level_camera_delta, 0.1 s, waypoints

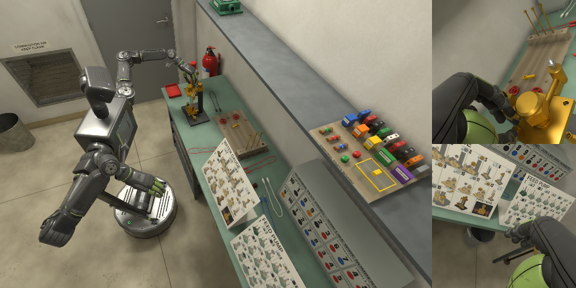R -252 908 437, -1 100 0, 100 1 -7, 96, tips 15 -12 123, 21 106 124, 4 106 125, -13 107 122, -28 104 102. L -130 1010 1290, 18 98 -13, -92 21 32, 15, tips 15 -32 124, 24 -62 125, 6 -61 125, -10 -40 66, -21 -39 59. Base. Camera 2114, 3 80 60, 100 -4 0

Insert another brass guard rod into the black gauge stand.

R499500500501501499500t500500500 L501493500501500501503t500503500i500497500m500497500r500500500l501500500 B500500500
